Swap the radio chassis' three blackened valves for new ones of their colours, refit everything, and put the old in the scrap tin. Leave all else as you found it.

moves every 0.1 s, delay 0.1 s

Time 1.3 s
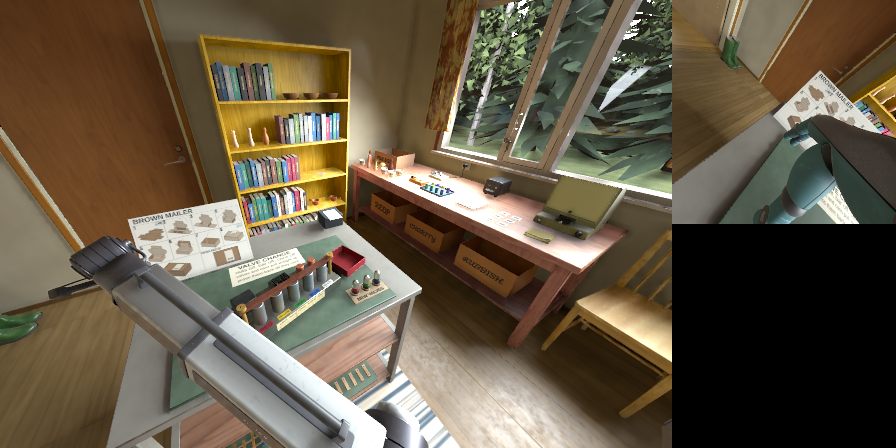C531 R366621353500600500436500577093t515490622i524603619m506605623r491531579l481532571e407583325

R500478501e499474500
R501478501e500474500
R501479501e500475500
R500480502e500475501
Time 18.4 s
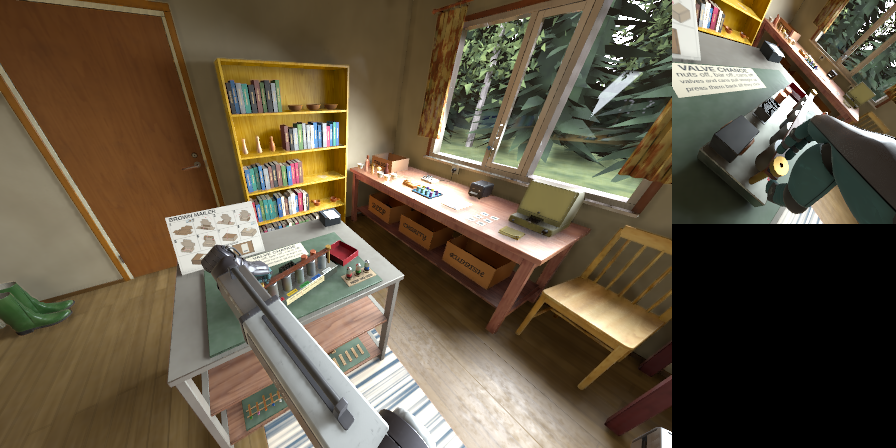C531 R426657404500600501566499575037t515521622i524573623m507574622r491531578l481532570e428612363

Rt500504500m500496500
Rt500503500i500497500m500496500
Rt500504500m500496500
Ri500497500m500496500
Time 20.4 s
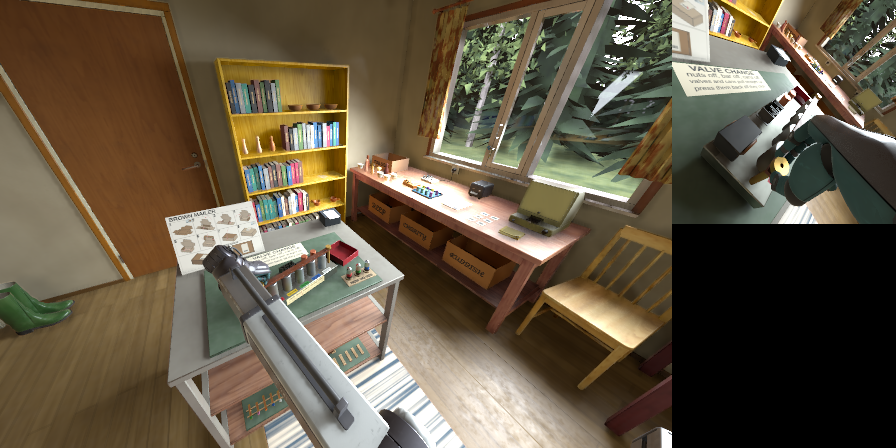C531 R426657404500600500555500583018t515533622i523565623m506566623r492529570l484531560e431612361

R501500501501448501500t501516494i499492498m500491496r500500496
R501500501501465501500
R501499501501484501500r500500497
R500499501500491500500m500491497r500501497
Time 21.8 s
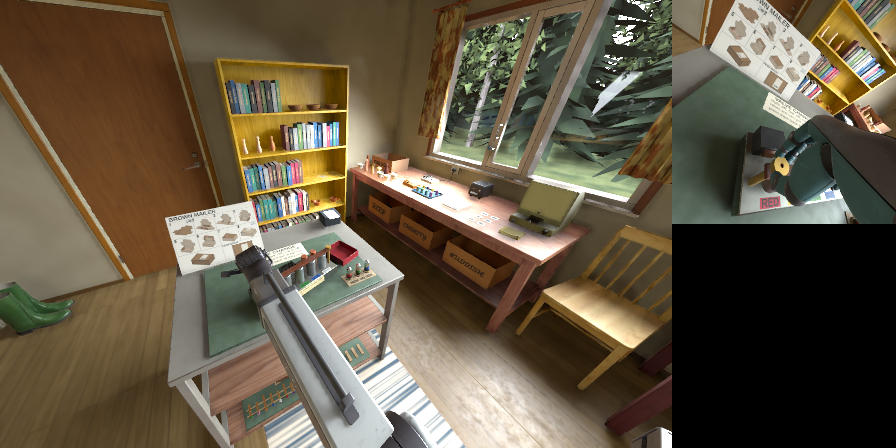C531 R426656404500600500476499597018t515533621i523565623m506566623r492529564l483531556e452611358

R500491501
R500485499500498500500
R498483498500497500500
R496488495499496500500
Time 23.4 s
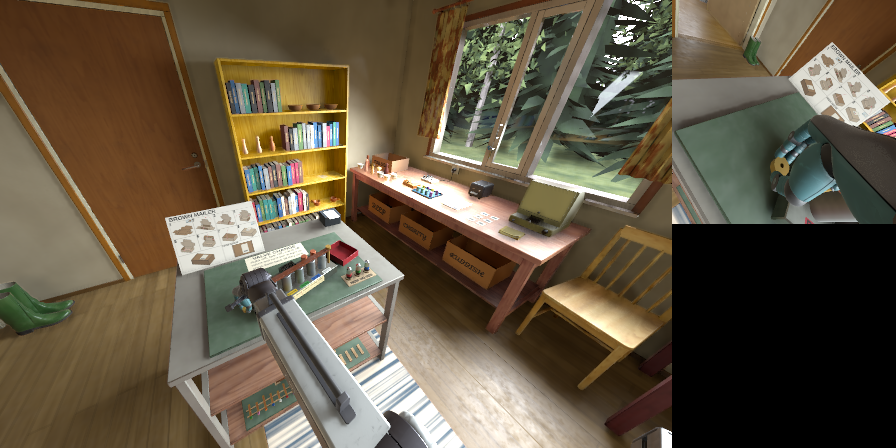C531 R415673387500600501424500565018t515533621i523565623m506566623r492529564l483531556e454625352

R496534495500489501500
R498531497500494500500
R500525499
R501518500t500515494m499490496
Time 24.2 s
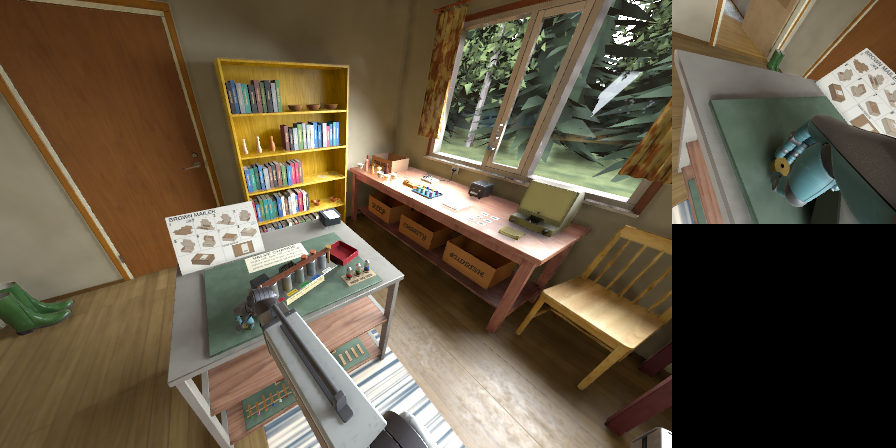C531 R413692384500600500414500552018t514533621i523564623m506566622r492529564l483531556e454641353

hold
R501501501500499500500t501508497i500497499m500495498r500500499
Rt501500500i500501500m500501500r500501500
Rt500499500r499500500
Rm500501500r499500500
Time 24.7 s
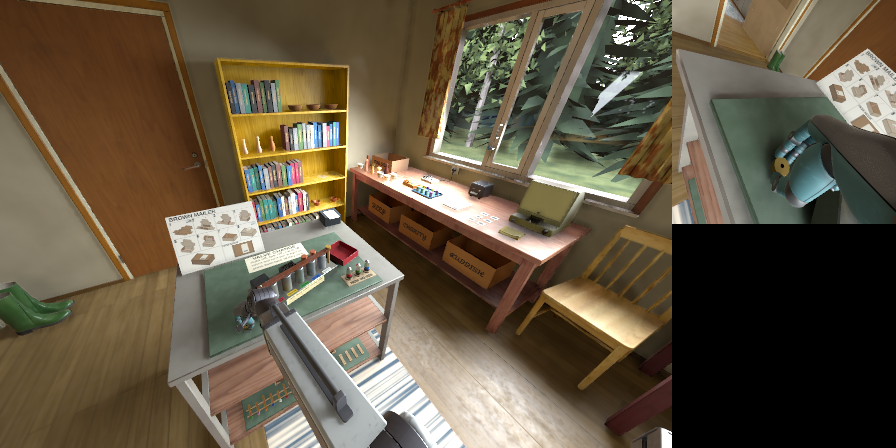C531 R413692384500600500414500551019t514532621i524565622m506567622r492529564l483531556e454641353

Rt500499500i500501500r500500499
Rt500499500m500501500r500500499
Rt500495500i500505500m500505500r501500500l500500501
Rt500492500i500507500m500506500r500501506l500500502
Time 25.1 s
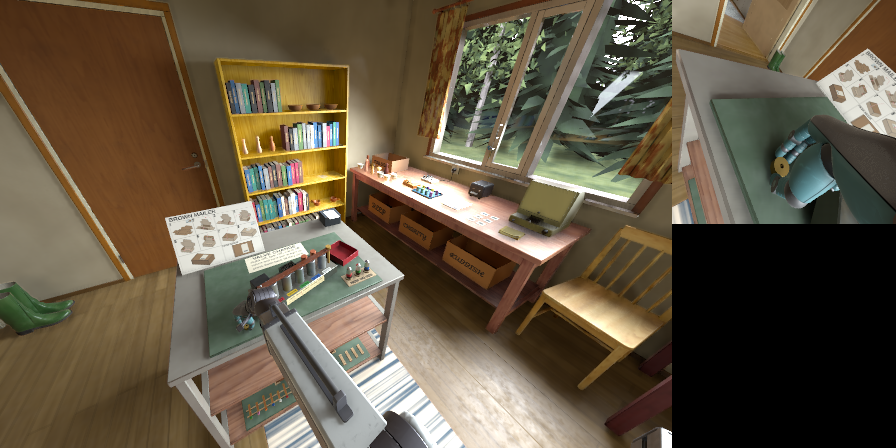C531 R413692384500600500414500551022t514530622i524567623m506568623r492529565l483531557e454641353

Rr499501507l500500508
R500500501i500503500m501502500r499501509l500500510
R500495501t501498500m501500500r499501508l500501509
R500489501r500501503l500501504
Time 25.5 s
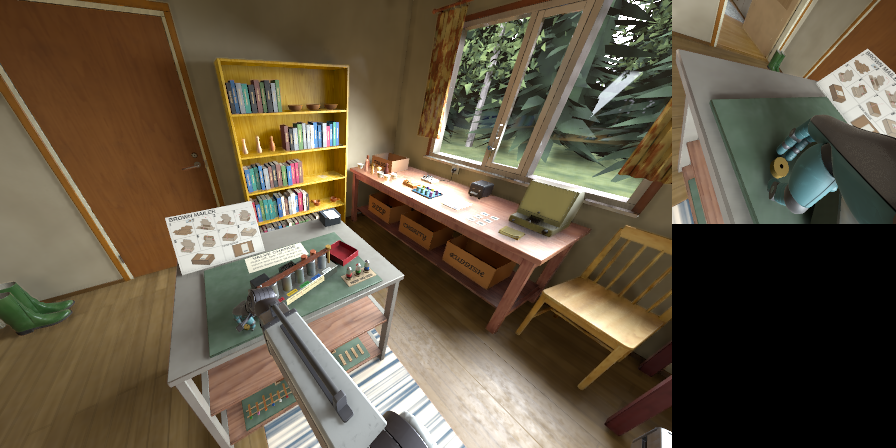C531 R413691384500600500414500551036t514523622i524573623m506574623r492530572l483530563e454640353

R501479502r500501503l500501503
R502470503500502500500l500501502
R503467504500504500500l500501502
R504467505499505500500l500501502
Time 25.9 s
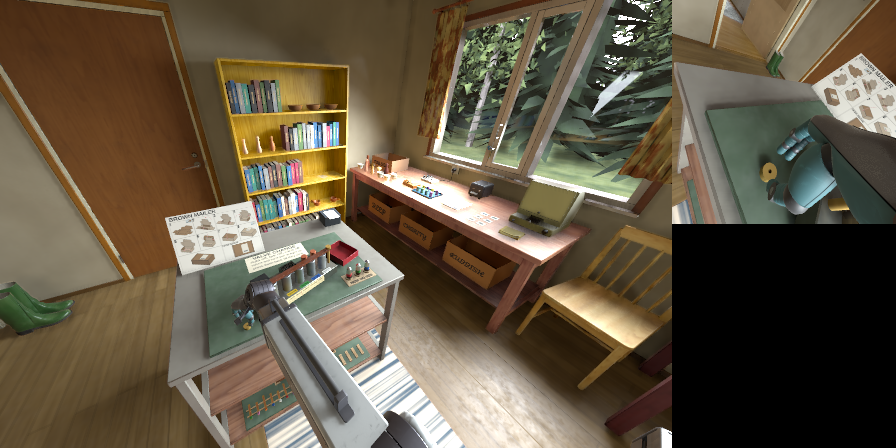C531 R413682384500600501415500552036t515522622i524573623m507574623r492531577l482531568e455633353

R506469507499506500500l500501502
R508472509500507500500
R509473511500509500500
R511474513500510500500
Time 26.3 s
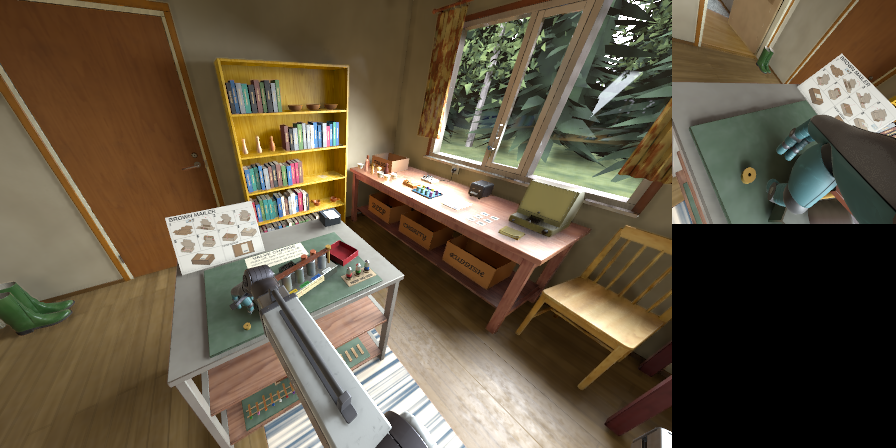C531 R416668387500600500420500559036t515522622i524573623m507574623r492531578l482532570e456622354

R512477514500511500500
R512480514500511500500
R513482515500511500500
R514484516500510500500
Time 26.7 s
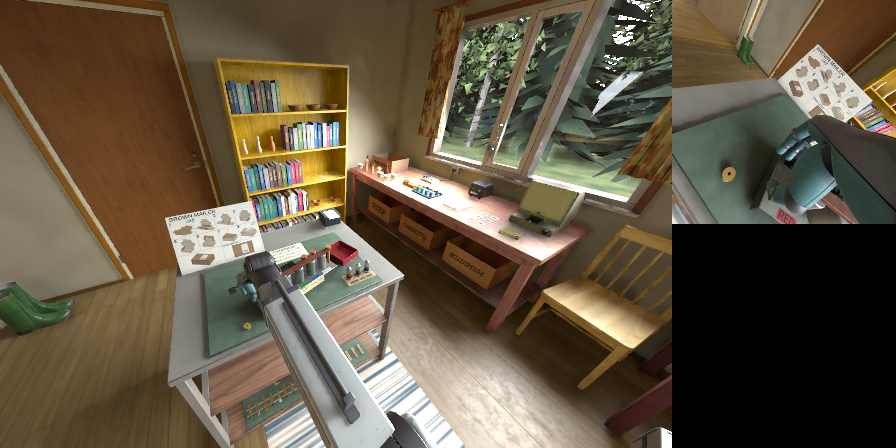C531 R421657392500600500430500572036t515522622i524573623m507574623r492531578l482532570e458613355

R515486516500510500500
R515487517500510500500
R517488520500511499500
R518489521500512499500
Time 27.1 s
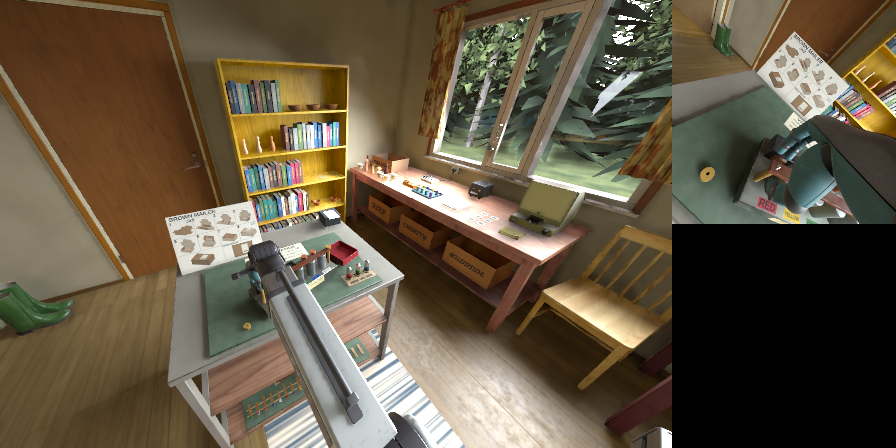C531 R427650399499600500442500582036t515522622i524573623m507574623r492531578l482532570e460607358

R520491523501512500500
R521492524501513500500
R522494524500513500500
R522495524500513500500
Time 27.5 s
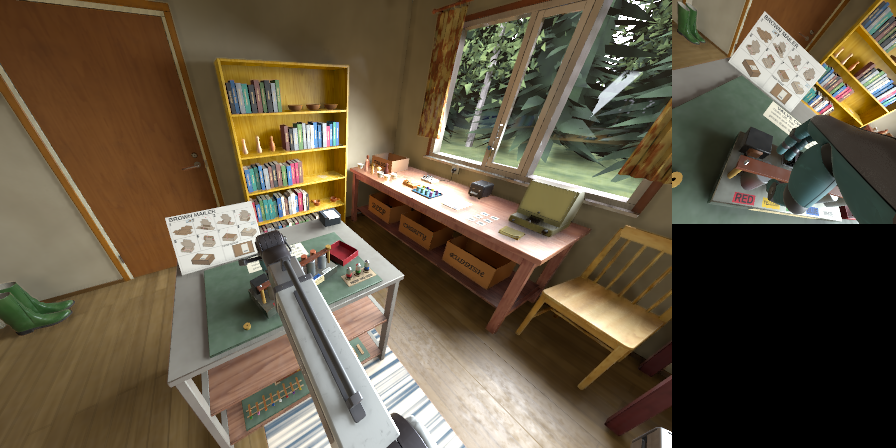C531 R436645408500600500459499591036t515522622i524573623m507574623r492531578l482532570e463603364

R524496526500513499500
R525497528500514499500
R525498529500515500500
R525500528500515500500
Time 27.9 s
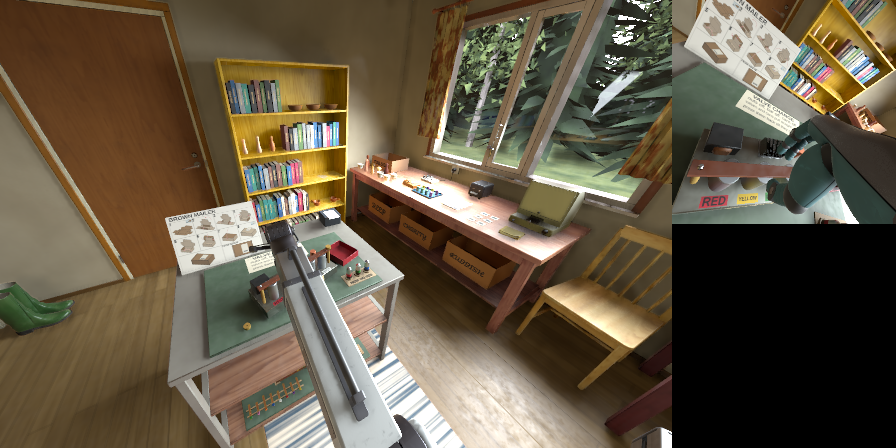C531 R446642419500600500478500597036t515522622i524573623m507574623r492531578l482532570e467600372

R527501529501515499500
R529502531501516499500
R529504533500517500500
R530505534500517500500
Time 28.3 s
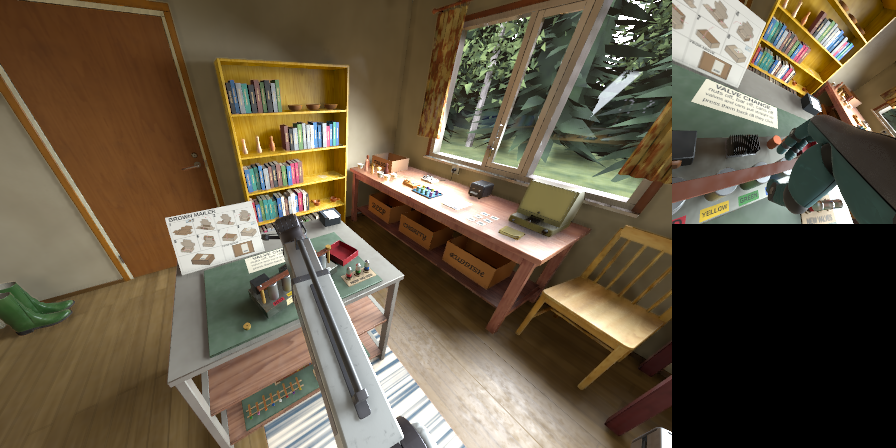C531 R458642432500600500501500600036t515522622i524573623m507574623r492531578l482532570e471600382

R532507535500517499500
R533508536500517499500
R534509537501516500500
R534509537501513500500
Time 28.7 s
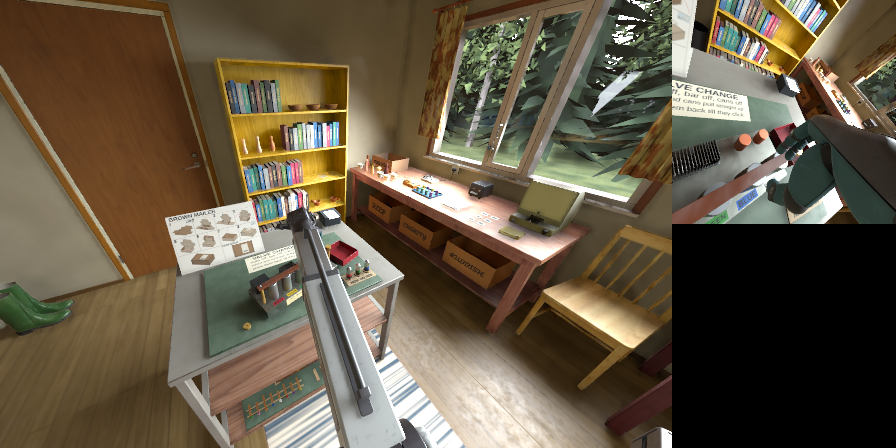C531 R472644446500600499527501596036t515522622i524573623m507574623r492531578l482532570e476601396

R532509535500509499500
R529509532500505499500
R521507523
R512504514501501500500
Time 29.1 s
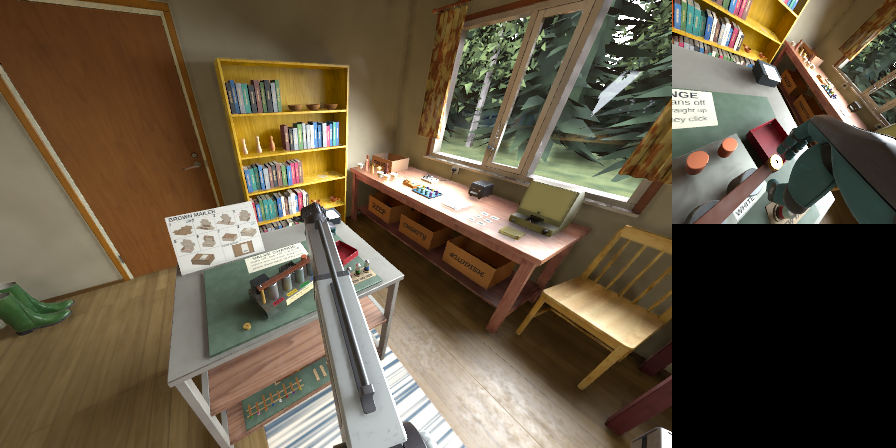C531 R486647461500600499541501591036t515522622i524573623m507574623r492531578l482532570e484603411

R506503506
hold
hold
hold
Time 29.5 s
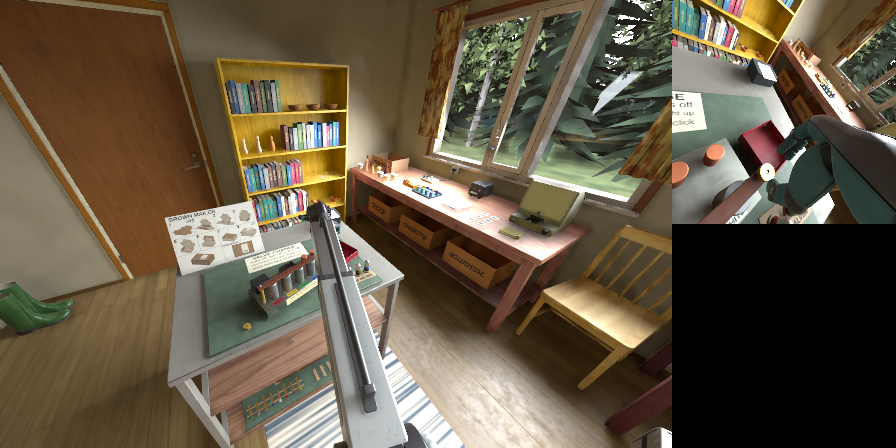C531 R489648465500600500542500591036t515522622i524573623m507574623r492531578l482532570e487604414

hold
hold
R499501500
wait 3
R499506501
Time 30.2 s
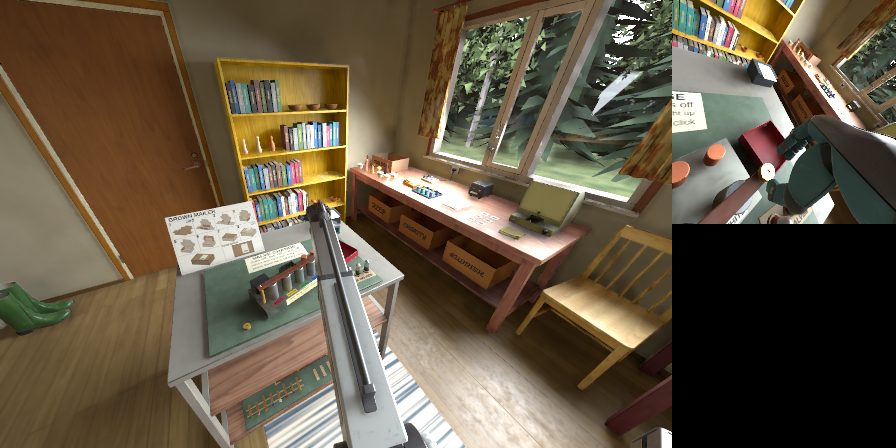C531 R489648465500600500542500591036t515522622i524573623m507574623r492531578l482532570e486604414

R499512502
R500518502
R500520502
R500517501
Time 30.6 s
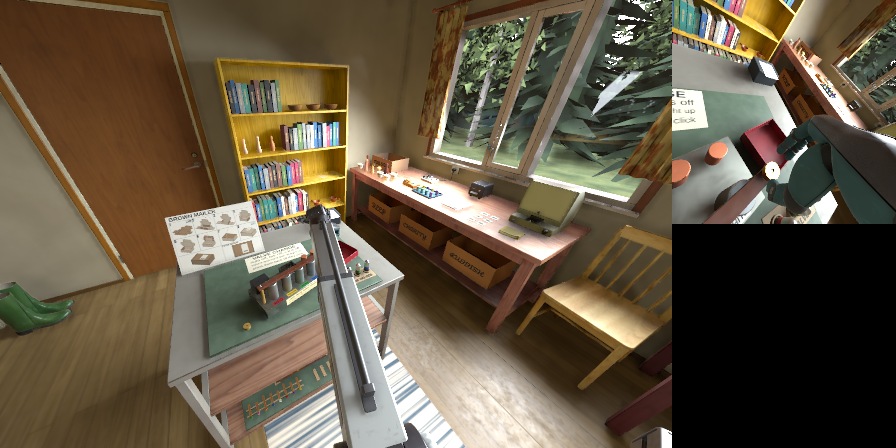C531 R489652465500600500542500591036t515522622i524573623m507574623r492531578l482532570e486608414

R499513500t500501500m500499500
R500507500t500504500i500497500m500496500
R500504501m500496500
Rt500504500m500496500
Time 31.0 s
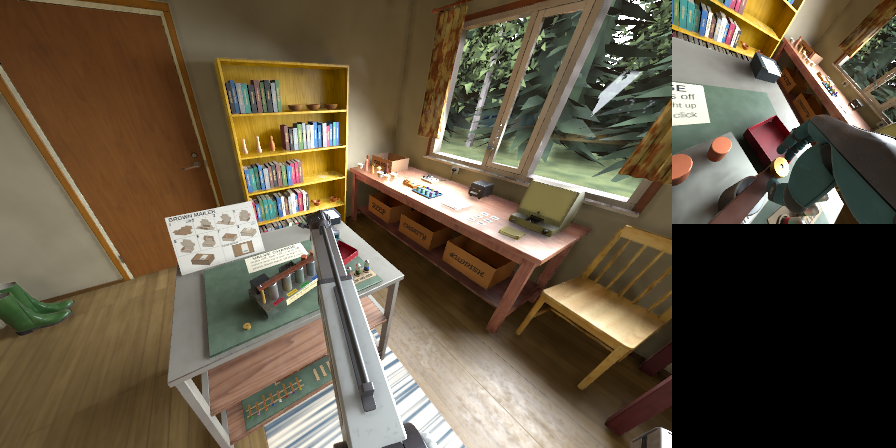C531 R489657465500600500542500591035t515523622i524573623m507572623r492531578l482532570e486612414

Rt500504500i500497500m500496500
Rm500496500
Rt500504500i500497500m500496500
R500502500t500504500i500497500m500501500
Rt500504500m500501500
Rt500504500i500497500
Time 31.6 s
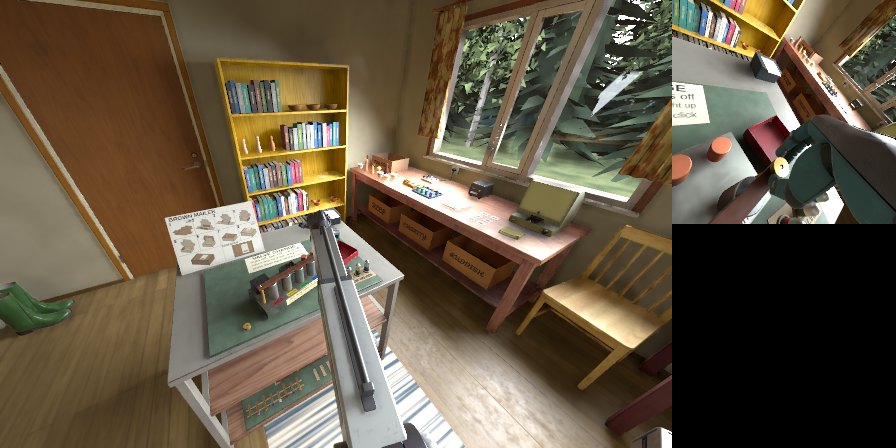C531 R489657465500600500542500591023t515530622i524567623m507568623r492531578l482532570e486612415

Rt500504500i500497500
Rt500499500i500498500
Rt501512496i499495499m499492498r500500498l500500499
Rt503525489i498488497m499485495r500499496l501499496
R500502501500496500500t505535482i498483495m499481492
R500502500500478500500r500499496l502499496
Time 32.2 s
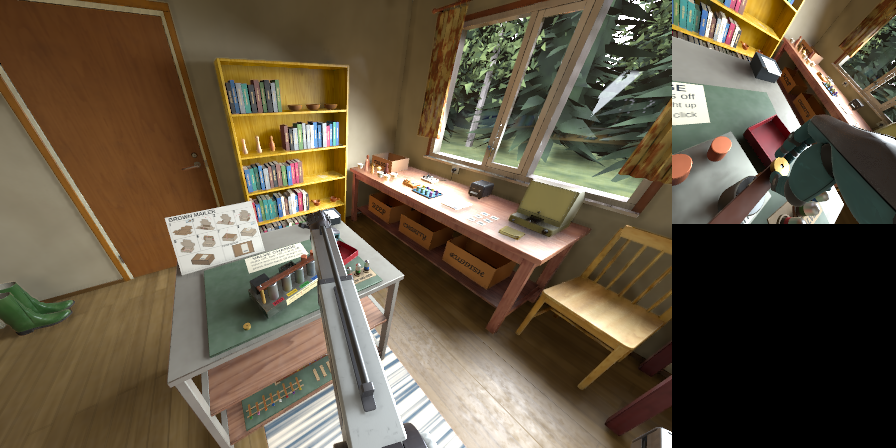C531 R489658465500600500541500591018t515533621i523564623m506567623r492531576l482532568e486612415

R500502500500458500500t504534482i498483495m499482492r500499496l501499496
R501501501500448500500r500499496
R501501501500446500500t500532483i497483494r500499496l501499496
R500502502500445500500r500499496l501500496
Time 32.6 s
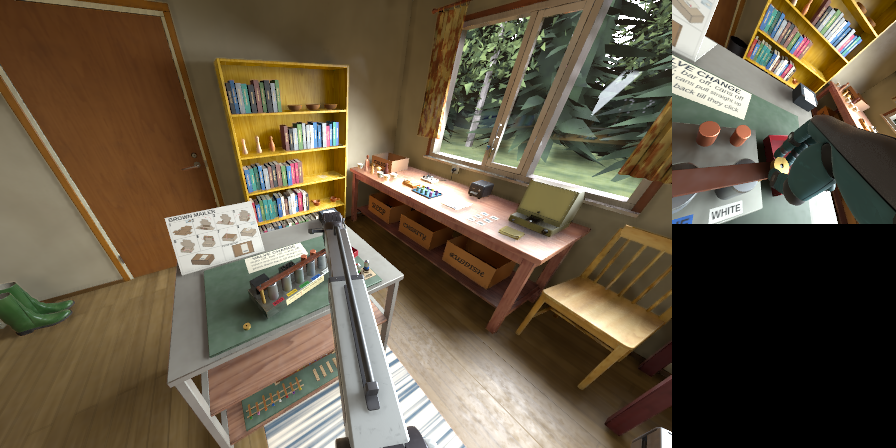C531 R489658465500600500480500598015t519534621i524563623m504565622r492530572l483531563e498613414

R500502502500445500500
R500502502499445501500t499533482m501484493r500499496l500500497
R499502502499449501500t499526488i498488497m501488495l500500499
R499502502500468501500t499509497i499496499m500496499r500501500l500500501
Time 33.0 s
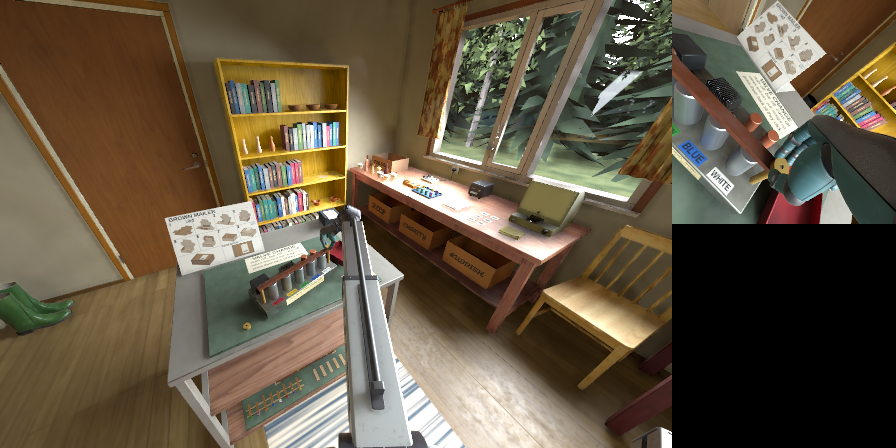C531 R489657465500600500415500552015t519533622i523563622m505564622r492528568l484531558e514612427

R499502502500487500500t501500500i500501500m499500500r500501502
R499502502499497500500t499500500m499501500
Rt499500500i500501500m500501500r500500501
R499503501i500501500m500502500
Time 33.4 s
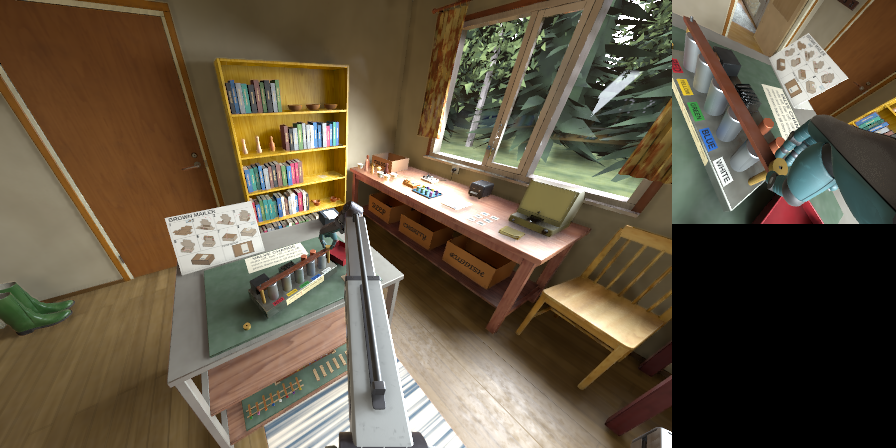C531 R489657466500600501406499534020t520530622i523564622m504565622r492529570l484531560e517612434

Rt498499499i500503500m500504500
Rt497493499i500507500m500507500r500500502l500500502
Rt495490499i500509500m501508500r500501503l499500506
Rt494490499m501505500r499502505l499500505
Rt497496500i500503500m501502500r499502505
